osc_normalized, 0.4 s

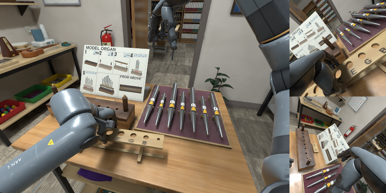R 522 -284 379, 0 -1 -100, 100 -1 0, 96, tips 17 -13 122, 29 106 123, 6 107 125, -18 107 121. L 513 -74 83, 1 -1 -100, -81 59 -1, 50, tips 16 -13 124, 26 -79 125, 6 -80 125, -13 -40 59. Base. Head -25 33. Camera 131 -38 472, 76 -36 -54, -43 -90 0

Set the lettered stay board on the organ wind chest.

[0.000, 0.000, 0.000, 0.000, 0.000, 0.000, -1.00, 0.000, 0.000, 0.000, 0.000, 0.000, 0.000, 0.000, 0.000, 0.000, 0.000, 0.000, 0.000, 0.375, 0.061, 0.433, -0.021, 0.021, -0.037, 0.26, 0.000, 0.000, 0.000, 0.000, 0.000, 0.000, 0.000, 0.000, 0.000, 0.000, -0.006, -0.011, 0.000, 0.000, 0.000, 0.000, 0.000]
